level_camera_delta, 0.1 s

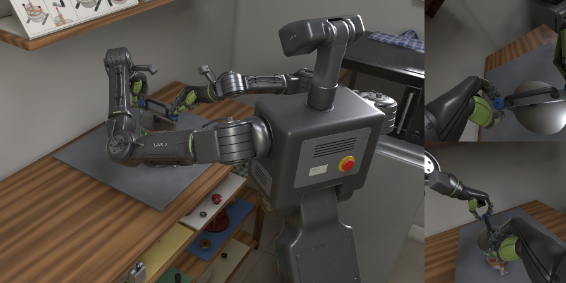R -89 699 1204, -67 70 -25, -35 -1 94, 0, tips 16 41 124, 24 50 125, 6 49 123, -10 42 61, -21 41 55. L -220 714 1291, -1 100 0, -23 0 -97, 31, tips 15 -23 124, 24 -70 125, 6 -70 125, -9 -40 66, -22 -39 59. Base. Camera 933, 3 56 83, 100 -5 0

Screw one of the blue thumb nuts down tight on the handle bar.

R500508500500500499501t500504499i499498499m500500501r500500500l500500500 L500500501500457499492t500495500i500504500m500504500r500500500l501500501 B500500500
